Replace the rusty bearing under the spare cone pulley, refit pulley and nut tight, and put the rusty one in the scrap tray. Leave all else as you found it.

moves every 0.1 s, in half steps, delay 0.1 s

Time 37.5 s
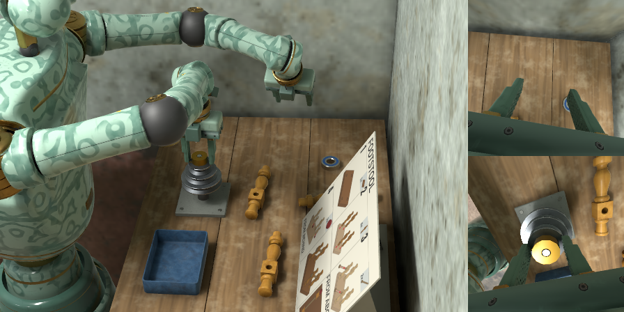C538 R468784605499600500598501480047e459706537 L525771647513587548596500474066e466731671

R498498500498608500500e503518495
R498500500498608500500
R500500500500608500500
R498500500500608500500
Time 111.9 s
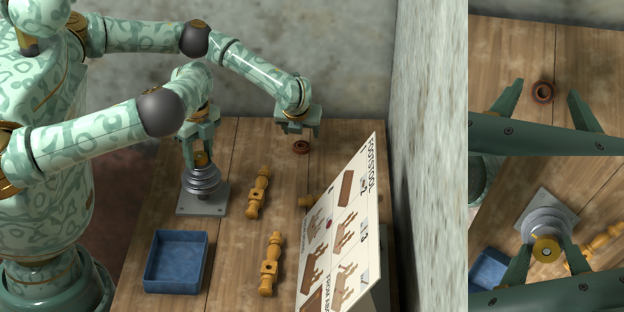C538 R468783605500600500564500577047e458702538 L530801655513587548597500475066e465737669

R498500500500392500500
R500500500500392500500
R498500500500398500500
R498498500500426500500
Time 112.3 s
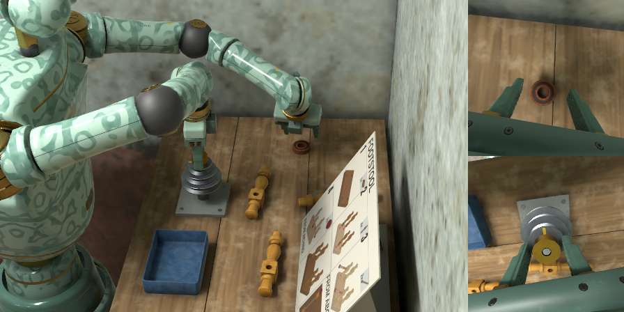C538 R468783605500600500492500600047e457701539 L530801655513587548597500475066e465737669

R498498500500458500477
R500498500500480500500
R500500500500498500500
R500500500500542500500
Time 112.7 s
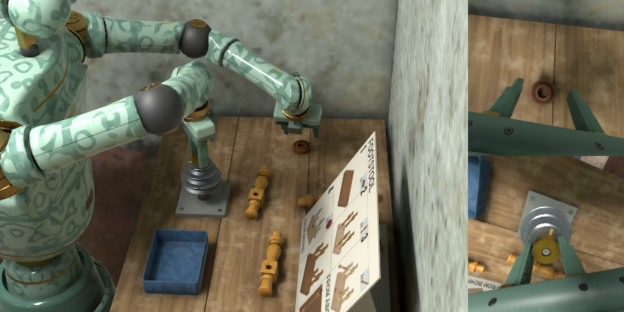C538 R468783605500600500455500589037e457701539 L530801655513587548597500475066e465737669

R500500500500586500500
R500500500500608500500
R500500498500610500500
R500500498500612500500
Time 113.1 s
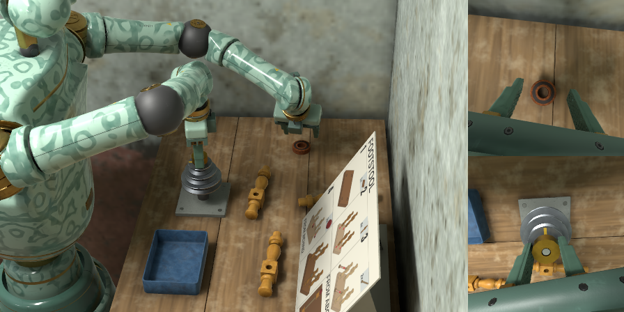C538 R468783605500600500503500600037e457701539 L530801655513587548597500475066e465737669

R500500498500612500500
R500500498500612502500
R500500498500612502500
R500500498500612502500
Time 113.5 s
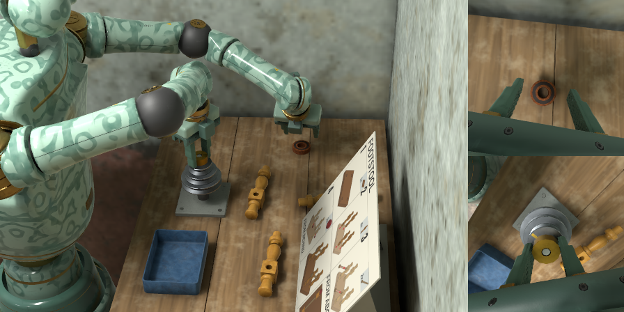C538 R468783605500600501574499567037e458702538 L530801655513587548597500475066e465737669

R498500498500612502500
R498500498500612502500
R498500498500612502500
R498500498500612502500
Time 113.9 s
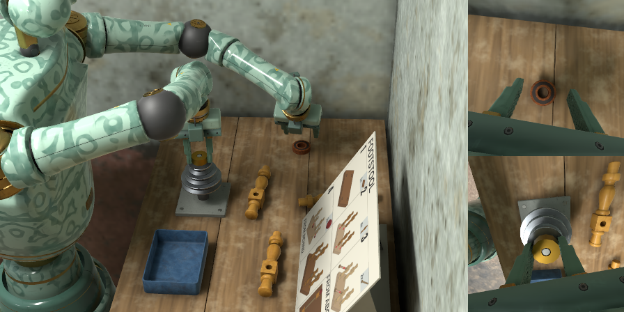C538 R468783605500600501600500503036e458703538 L530801655513587548597500475066e465737669

R498500498500612502500
R498500498500612502500
R498500498500612502500
R498500498500612502500e504516493
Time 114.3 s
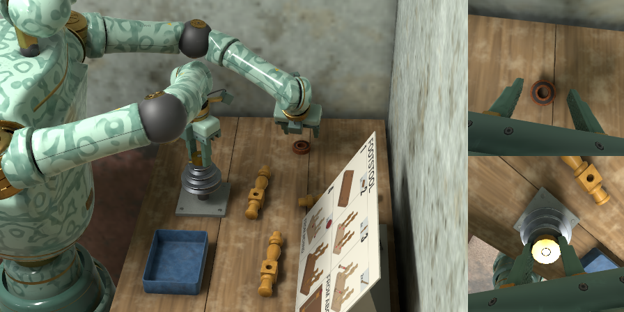C538 R468783605501600500571500430036e458705537 L530801655513587548597500475066e465737669

R498500498502612502500
R498500500502612500500
R498498500500610500500
R498498500500610500500
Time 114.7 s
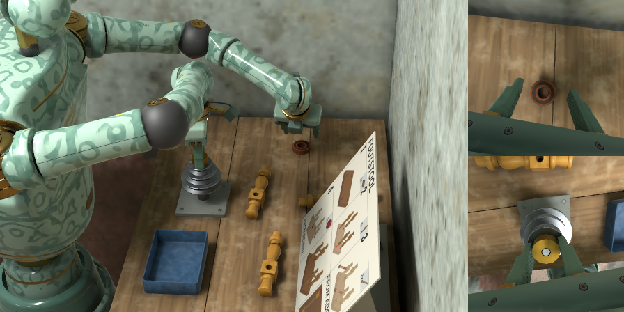C538 R468784605500600500489500401036e459708536 L530801655513587548597500475066e465737669

R498498500502612500500
R498498500502612500500
R498498500500612500500
R498498500502612500500
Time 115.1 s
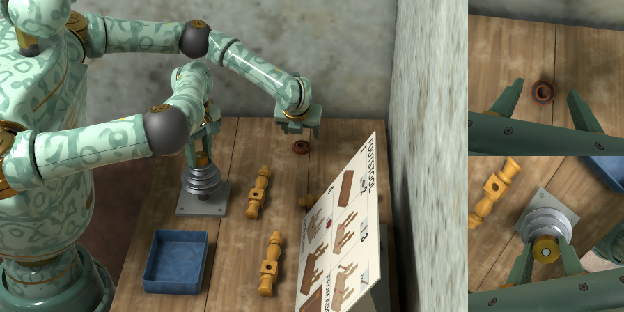C538 R468784605500600500421500439036e460711536 L530801655513587548597500475066e465737669

R498498500502604500500
R498498500500566500500
R498498500500526500500
hold
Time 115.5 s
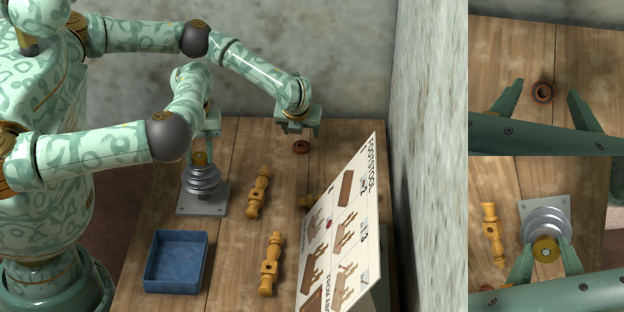C538 R468784605501600500400501503036e460714535 L530801655513587548597500475066e465737669

hold
R500498500500488500511
R500498500500472500500
R498498500500440500500
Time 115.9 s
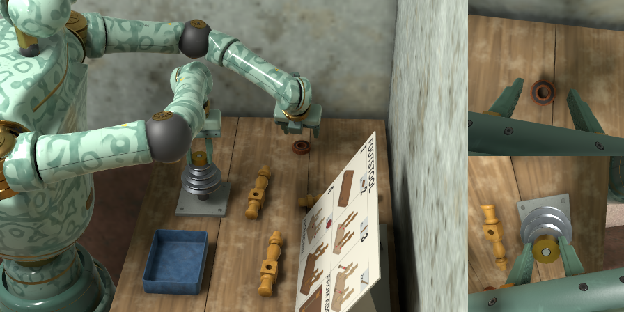C538 R468784605500600500400500504036e460714535 L530801655513587548597500475066e465737669

R498500500500410500500
R498500500500394500500
R498500500500392500500
R500498500500392500500
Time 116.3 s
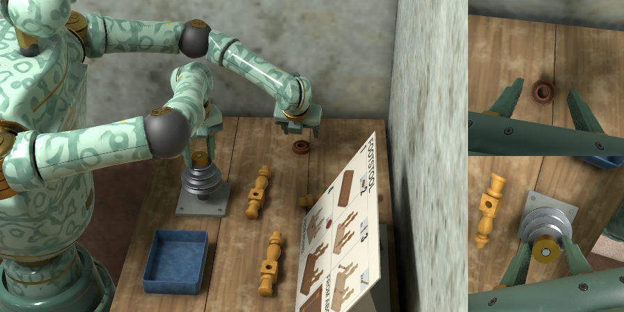C538 R468784605500600500415500448047e460711535 L530801655513587548597500475066e465737669

R500498500500392498500
R498498500500392498500
R498498500500392500500
R498500500500394500500
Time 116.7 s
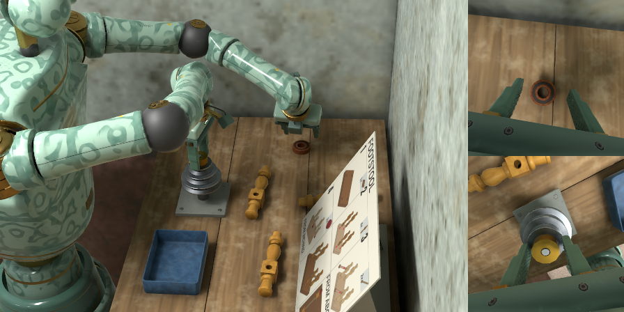C538 R468784605500600500476500403047e459708536 L530801655513587548597500475066e465737669

R500500500500394500500
R498498500500392498500
R498498500500392498500
R498500500500392500500
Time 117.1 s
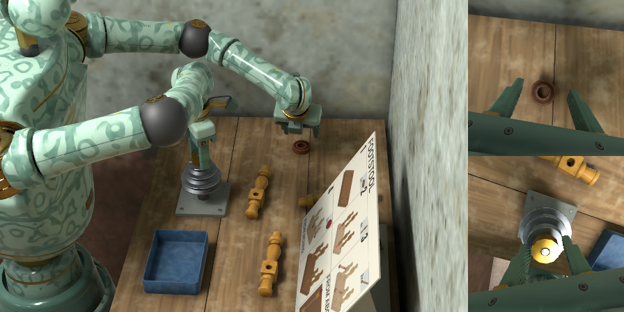C538 R468784605500600500551500414047e459706537 L530801655513587548597500475066e465737669

R500500500500392500500
R500498500500392500500
R498498500500392500500
R498498500500392500500
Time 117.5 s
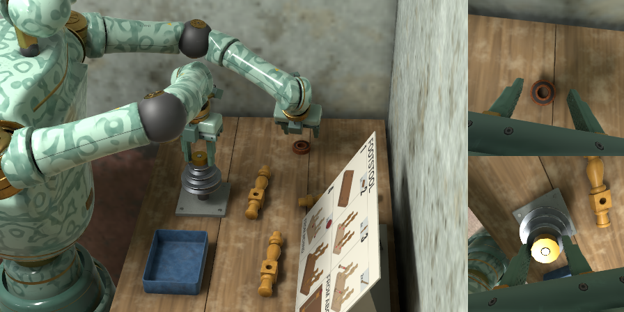C538 R468784605500600500597500475047e458704538 L530801655513587548597500475066e465737669

R500500500500392498500
R500500500500392498500
R498498500500392500500
R498498500500392500500
